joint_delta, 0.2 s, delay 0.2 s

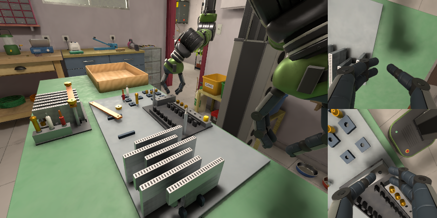R joints -35 -11 103 -37 -75 -111, 394 -80 77, 0 1 -100, -87 50 1, 25, tips 0 -21 145, 12 20 146, -12 21 146. L joints 16 14 90 -40 -97 -104, 523 418 179, 0 0 -100, -16 99 0, 16, tips 0 17 145, 12 -16 146, -12 -16 146. Torso joints 824. Base. Camera 804 479 348, -48 -74 -47, -85 53 2

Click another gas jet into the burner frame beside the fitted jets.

R710439539563635325499t500499500i500500500m500501500 L500500499500500500501t500500500i500500500m500500500 B500500500
